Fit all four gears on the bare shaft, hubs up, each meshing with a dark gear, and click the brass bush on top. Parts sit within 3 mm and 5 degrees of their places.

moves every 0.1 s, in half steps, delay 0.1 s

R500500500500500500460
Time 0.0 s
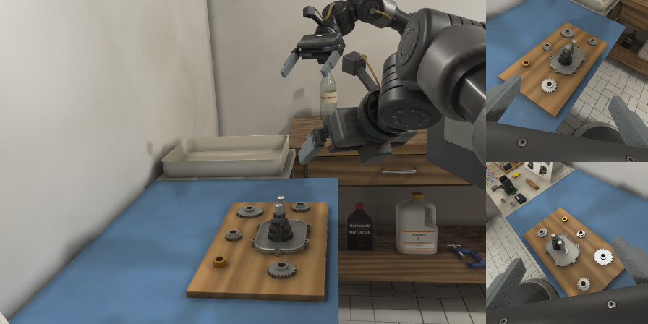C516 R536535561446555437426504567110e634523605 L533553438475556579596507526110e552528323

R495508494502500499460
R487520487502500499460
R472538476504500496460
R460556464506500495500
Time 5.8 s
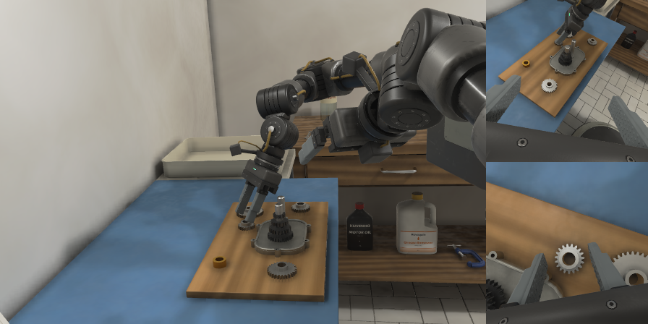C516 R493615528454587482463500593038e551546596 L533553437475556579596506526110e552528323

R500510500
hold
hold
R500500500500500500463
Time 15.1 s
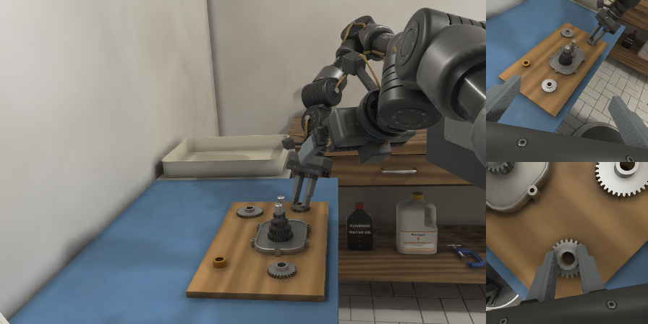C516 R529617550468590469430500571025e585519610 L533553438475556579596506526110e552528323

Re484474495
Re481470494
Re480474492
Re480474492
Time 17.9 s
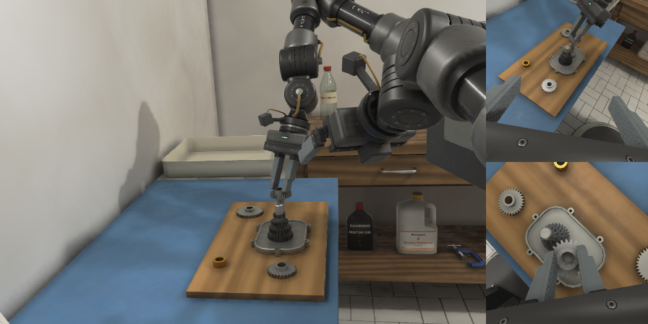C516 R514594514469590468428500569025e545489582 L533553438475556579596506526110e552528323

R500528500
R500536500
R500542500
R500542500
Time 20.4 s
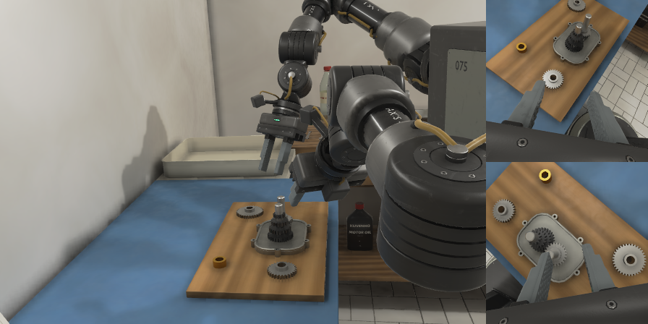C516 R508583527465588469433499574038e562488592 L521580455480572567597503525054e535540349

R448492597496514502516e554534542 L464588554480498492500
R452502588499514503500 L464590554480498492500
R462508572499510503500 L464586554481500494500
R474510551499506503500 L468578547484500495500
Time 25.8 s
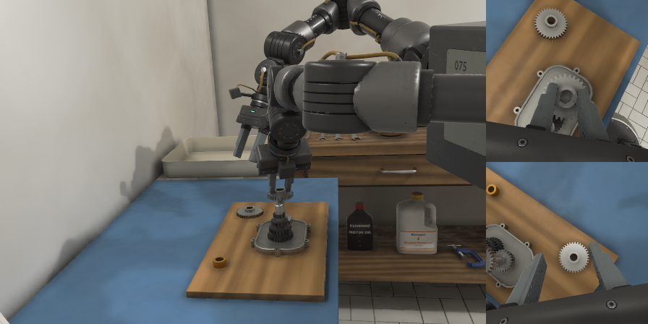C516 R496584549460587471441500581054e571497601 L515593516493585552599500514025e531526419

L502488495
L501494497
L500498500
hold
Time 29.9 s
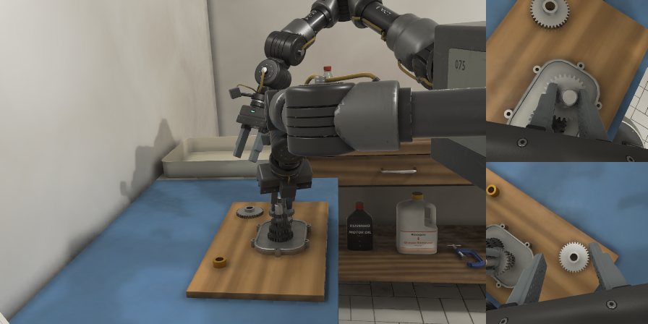C516 R496584549460587471441500581054e570491598 L515605516493585552599500514025e525534420

L499502498
hold
hold
L499502498500500500513
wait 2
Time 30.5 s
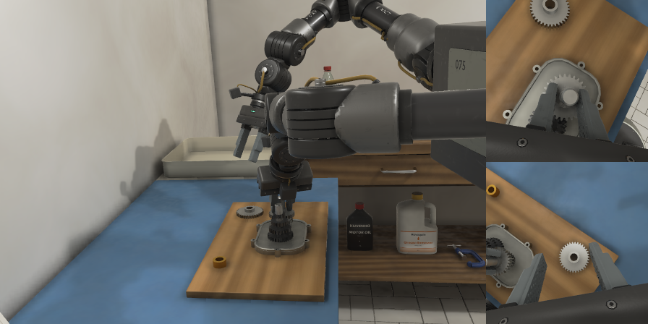C516 R496584549460587471441500581054e570491598 L515605516493585552599500514035e525535420

L500502500
R500510500 L500492500
R500528500500502500500 L500472500
R500556500500506500500 L499444498
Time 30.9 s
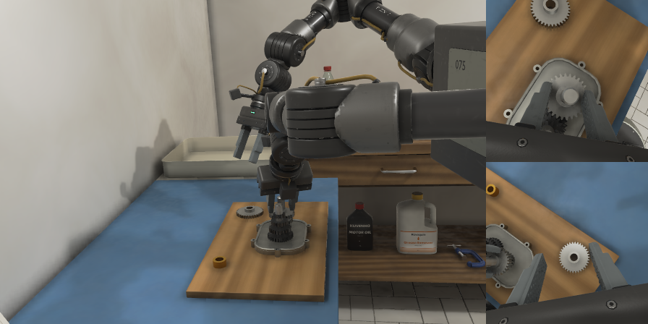C516 R496586549459587471442500581054e569493598 L515603516493585552599500514038e525533420

R503586501502510499500 L495420496
R503596501502512499500 L475420478
R503588501500512500500 L444444450498500501500
R502566499500508500500 L422470430497500499500
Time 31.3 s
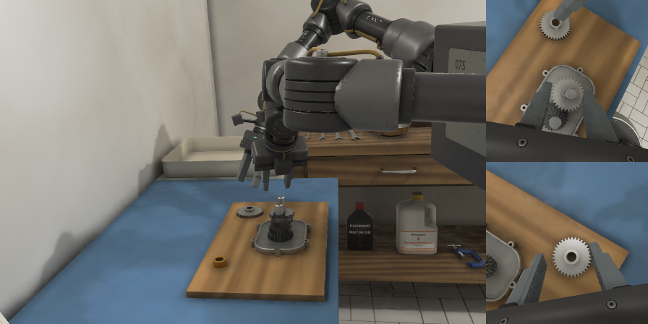C516 R496605550458587475448500586054e561502597 L509588511492586551599501514038e523523415

R501538497 L414480426
R500518500 L416484425
L416484425
L422488430497500499516
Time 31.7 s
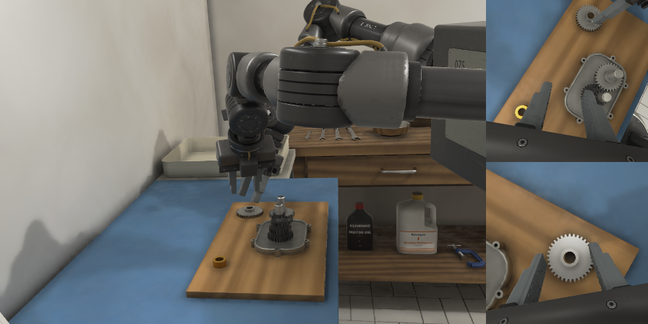C516 R496610550458587475450500586054e558505597 L489584493493586551599500514038e521520404

L430492440
L449496456
L470500474
L488502488
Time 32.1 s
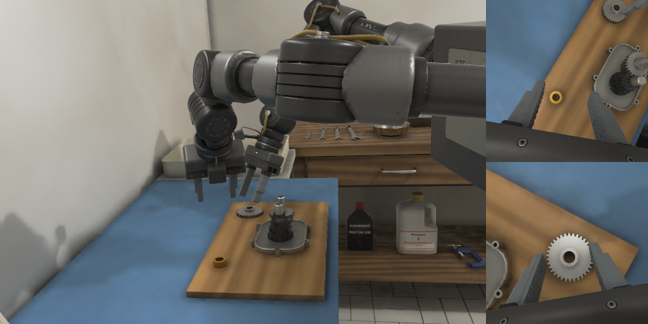C516 R496610550458587475450500586054e558505597 L480584485494586550599500514054e521518401

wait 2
L500500500
hold
R501504497500500500484
R501514497
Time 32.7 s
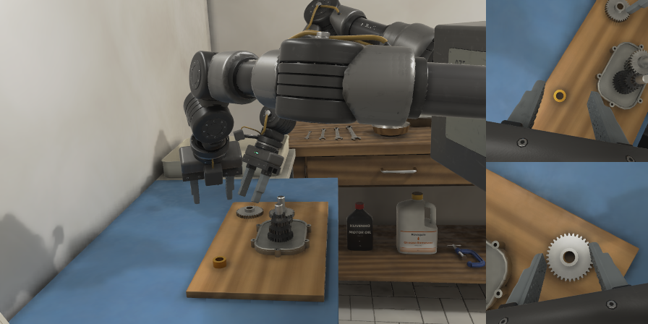C516 R496610550458587475450500586054e558505597 L479584485493587550599500514054e521518400

R499524498
R497530499
R499526498
R499516498
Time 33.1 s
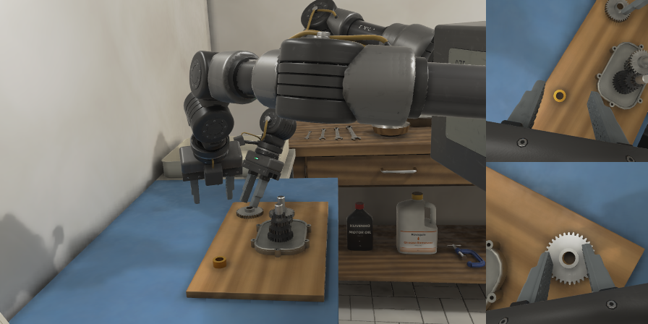C516 R496616549458587475450500586038e555508596 L479584485493587550599500514054e521518400

R500508500
hold
hold
R502500499500500500462
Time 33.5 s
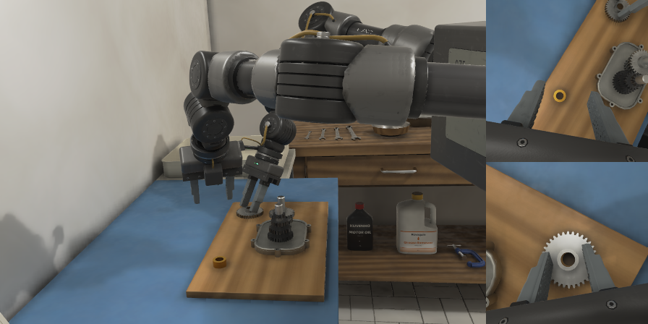C516 R496617549458587475450500586038e555509596 L479584485493587550599500514054e521518400

hold
hold
R500498500
R500496500
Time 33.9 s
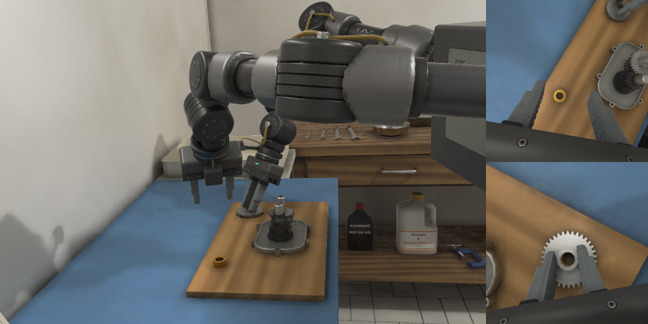C516 R496617549458587475450500586026e555509596 L479584485493587550599500514054e521518400

R502484496
R505466490500498500500
R514446473500494500500
R523432453500492500500
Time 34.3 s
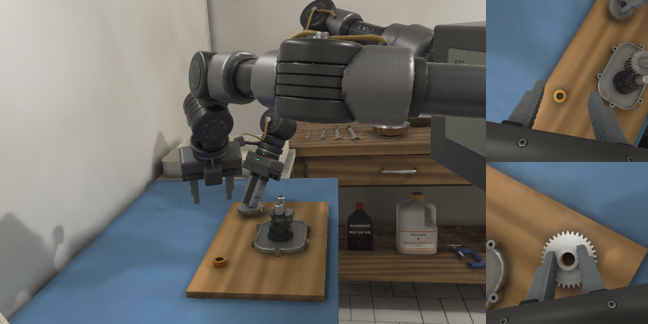C516 R498609546458587474447500585026e557505596 L479584485493587550599500514054e521518400

R532428438500490500500
R536430429500488500500
R538436425500486500500
R539442422500486500500
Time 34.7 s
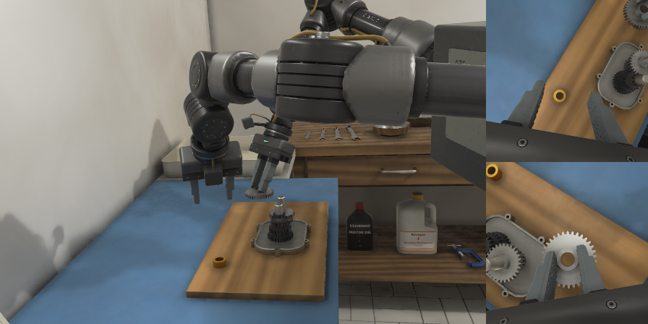C516 R504597533460587471441500581026e557494592 L479584485493587550599500514054e521518400

R541452418500486500500
R541462418500488500500
R535486434499492498500
R524508455497494499500
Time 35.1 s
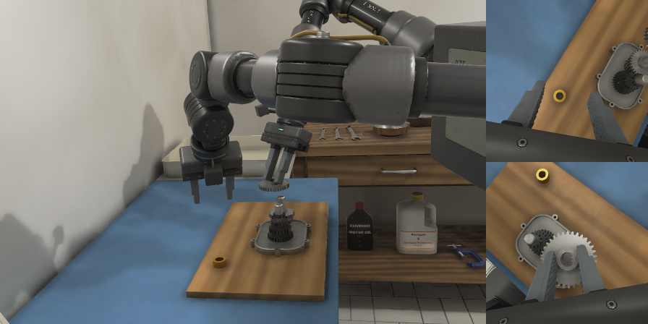C516 R513590517463587469435499576026e552485582 L479584485493586550599500514054e521518400

R512518478
R504516495
R500508500500500500500
hold
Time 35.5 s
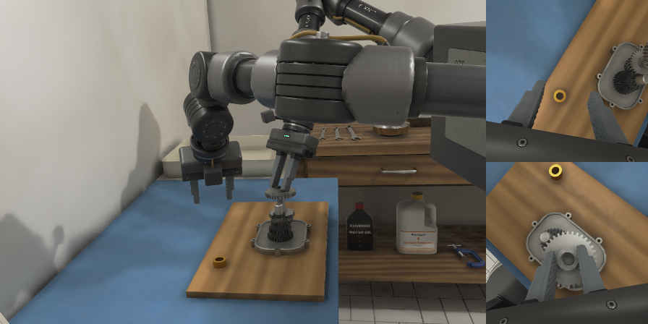C516 R514593514464587467434501575026e548487581 L479584485493587550599500514054e521518400

hold
hold
R501500502
R501504502
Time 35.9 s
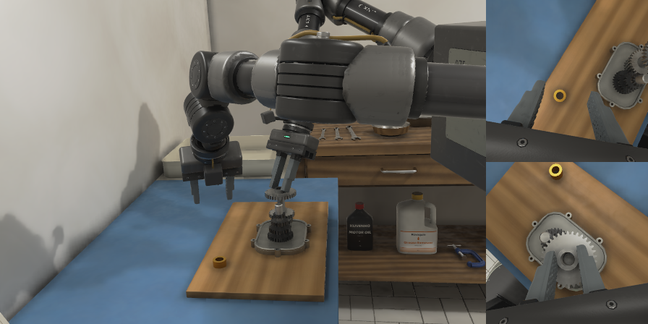C516 R514593514464587467434500575026e548487580 L479584485493587550599500514054e521518400

R502508499
R502512499
R502524499
R500534500
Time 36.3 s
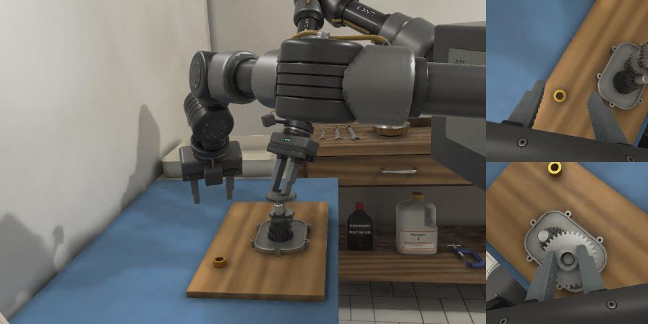C516 R514596514463587468434500575026e546490581 L479584485493586550599500514054e521518400

R500532500
R500522500
R502510499
hold
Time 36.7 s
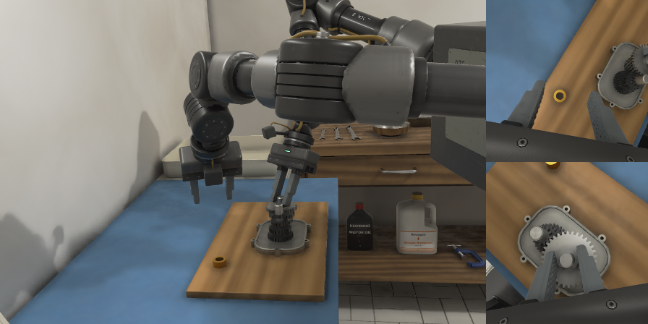C516 R514601514463587467434500575026e544495581 L479584485493587550599500514054e521518400

hold
hold
R500502500500498500513
hold
R500502500500500500500
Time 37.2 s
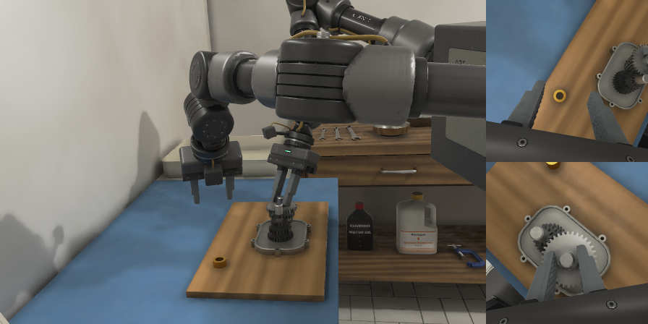C516 R514601514464587467433500574026e544495581 L479584485493586550599500514054e521518400

hold
hold
hold
R500494500 L500508500500498500500
R500478500 L500522500501494502500
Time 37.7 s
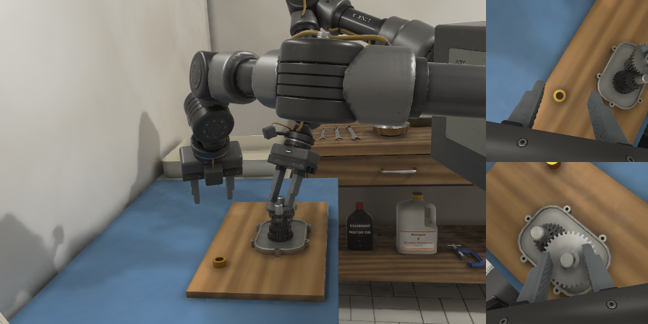C516 R514601514464587467433500574039e544495581 L479585485493586550599500515054e521518400

R498454501 L499542498503486501500
R500432504 L501562497503478501500
R498422520500502500500 L501574497504472502500
R495424545500504500500 L502580499506468501500
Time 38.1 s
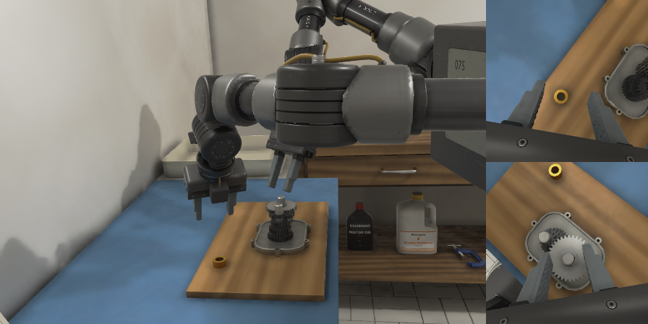C516 R514588516463587467434500575039e553484583 L479597485485585550596500529054e520528397

R491438569 L500574500506470501500
R489450585500504500500 L501566502504476502500
R487470590500504500500 L500548500501484502500
R487494590500504500500 L500528500
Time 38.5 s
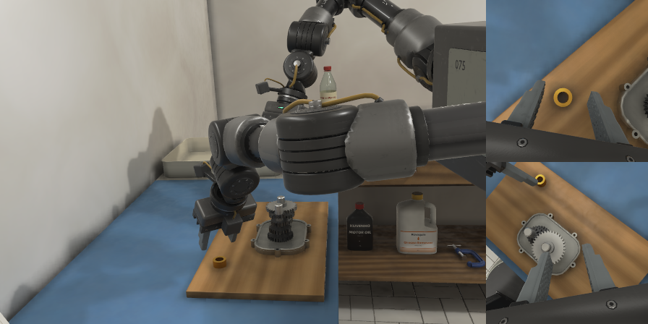C516 R512577532462587468436500577039e573484595 L479610485476584548589500545054e520539395

R489518577500504500516 L499512498
R493536549 L500504500
R496538524
R498526508
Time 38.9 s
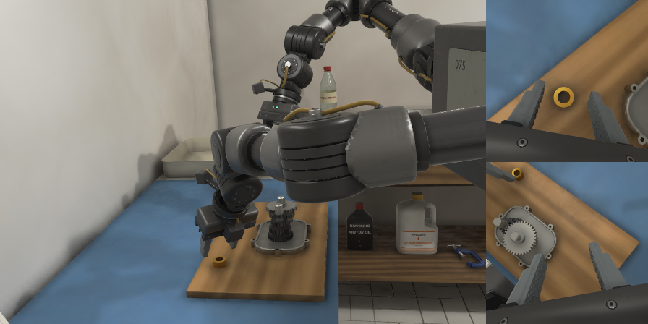C516 R510583544462587468437501577055e578493602 L479612485475584548589500546054e520540396

R501514502501502502500
hold
hold
hold
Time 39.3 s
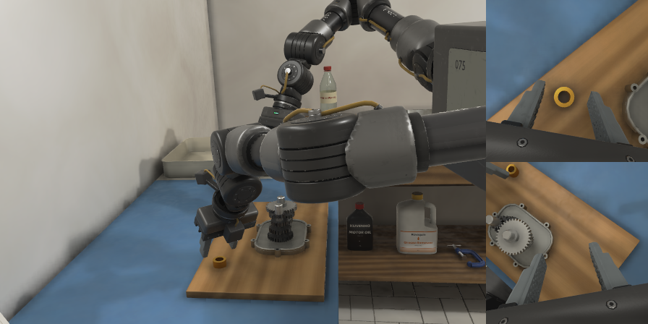C516 R510585544461586468437500578055e578495602 L479612485475584548589500545054e520540396

hold
L499510498500500500487
L501522497
L501528497
L499528498
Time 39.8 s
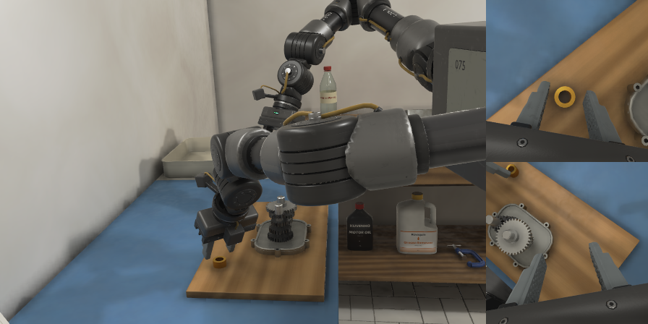C516 R510585544461586469437500578055e578495602 L479615484475584548589500545041e521542396

L500522500
L502514499
hold
hold
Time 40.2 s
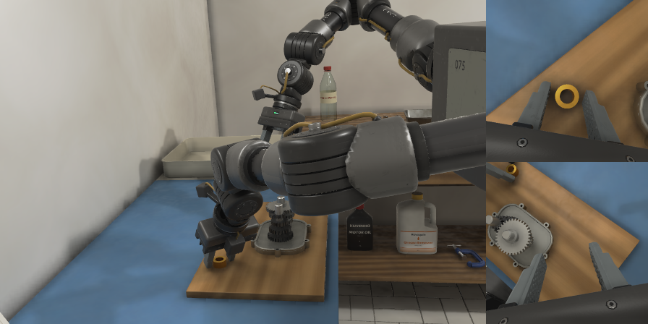C516 R510585544461586469437500578055e578495602 L479619484475584548589500545041e521545396

hold
L500500500500500500460
hold
hold
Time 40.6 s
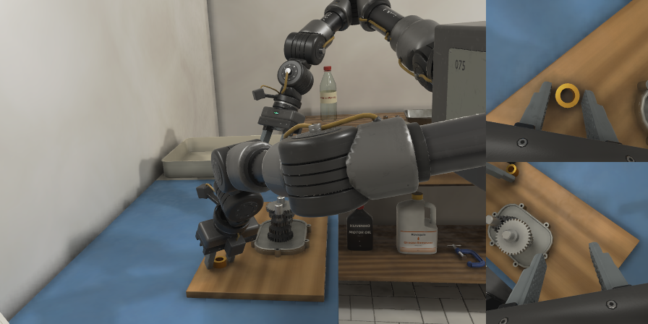C516 R510585544461586469437500578055e578495602 L479619484475584548589500545027e521545396

hold
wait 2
L501490502
L506474506
L519456516
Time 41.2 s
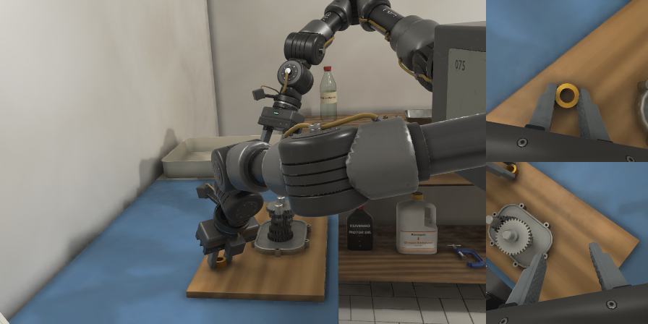C516 R510585544461586469437500578055e578495602 L479618484475584548589500546026e521543396

L540442534
L558436549500498500500
L566438558
L571444562
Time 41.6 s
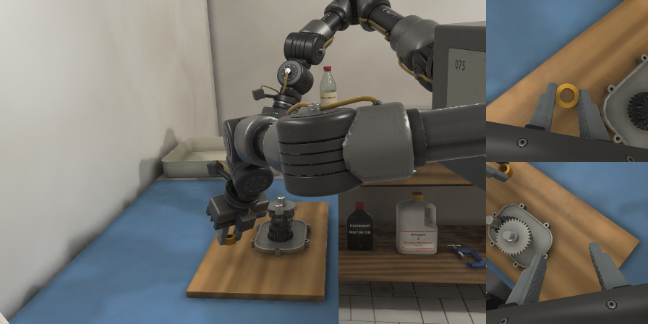C516 R510585544461586469437500578055e578495602 L488606492475584548589500546026e520536401

L572450564
L575454564500498500500
L578458565
L570468560
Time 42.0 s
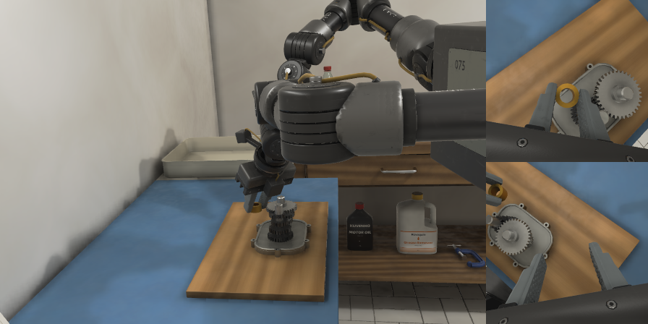C516 R510585544461586469437500578055e578494602 L504595506474584548588500547026e523530414

L559486550
L538500535
L517510516
L503510501
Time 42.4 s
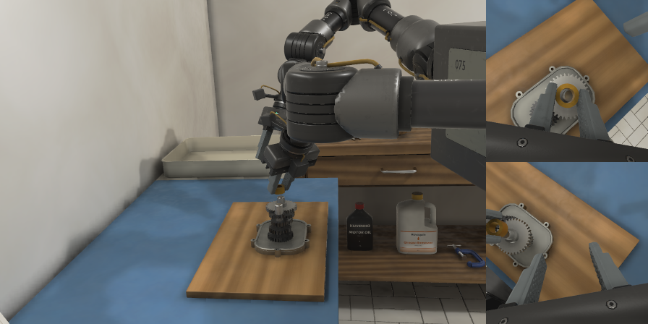C516 R510585544461586468437500578055e578494602 L515593516474584548588500547026e525529422

L501506497
hold
L500500500
hold
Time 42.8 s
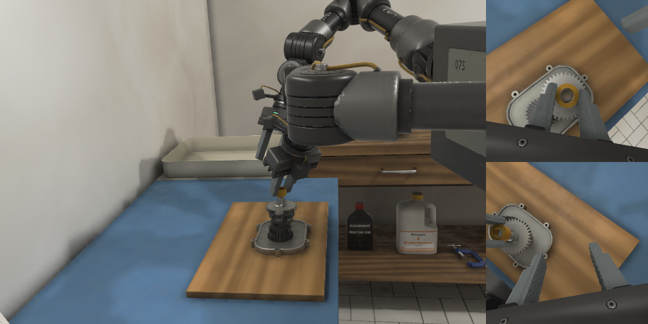C516 R510585544461586469437500578055e578494602 L515594515474584548588500547026e525530422

L500502500
L500504500
L500508500
L500512500
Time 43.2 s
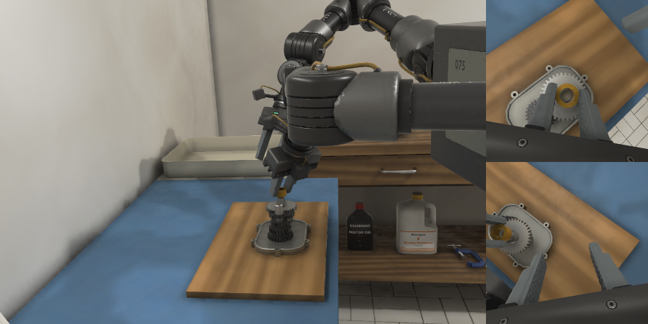C516 R510585544461586469437500578055e578495602 L514595516474584548588500547026e525530422

L500514500
L500516500
L500518500
L500518500
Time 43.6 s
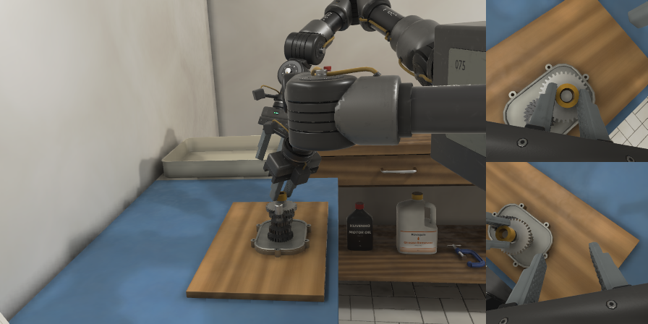C516 R510585544461586469437500578055e578495602 L515598516474584548588500547026e525533422

L500520500
L499526498
L499530498
L499530498496500498500
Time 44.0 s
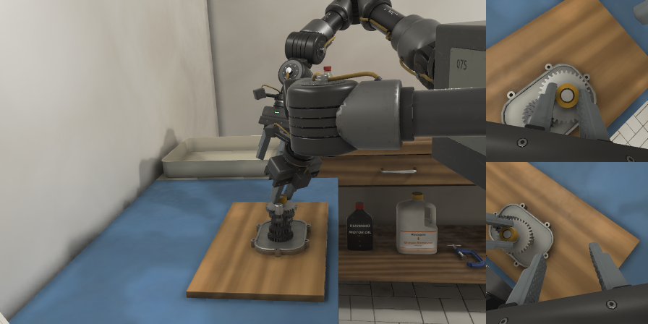C516 R510585544461586469437500578055e578494602 L515599516473583550588500548026e525534421

hold
hold
hold
L499512498
L499508498
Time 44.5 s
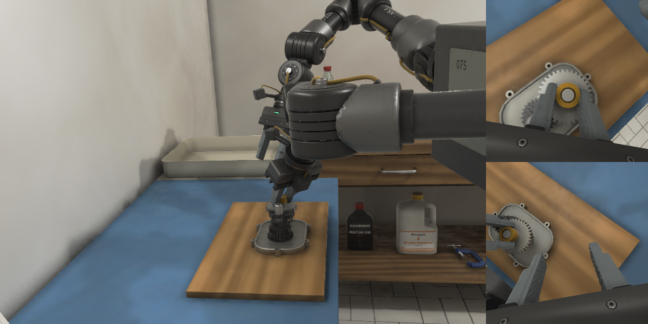C516 R510585544461586469437500578055e578495602 L515601516473583549588500548026e525535421

L499502498
L499498498
L500494500
L500492500
